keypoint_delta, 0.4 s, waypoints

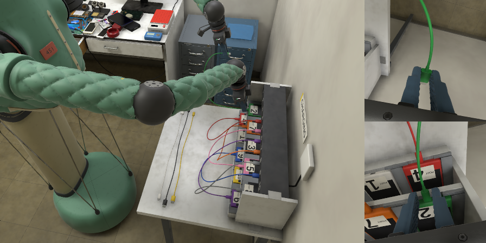R 248 951 894, 30 95 -6, 20 0 98, 21. L 179 844 1154, 30 95 -7, 20 1 98, 15. Base. Camera 1080, -2 76 65, 100 3 0

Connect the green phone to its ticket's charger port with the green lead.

R475433503 L501499491497500486503500514 B500500500
